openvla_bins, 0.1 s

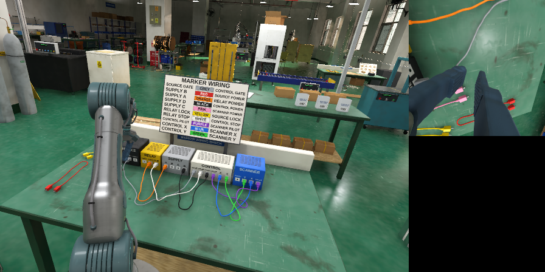R -403 113 1064, -22 95 21, -53 6 -84, 21. Base. Camera 1481, 8 -91 -41

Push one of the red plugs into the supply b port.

115 129 123 130 98 114 59 128 128 128
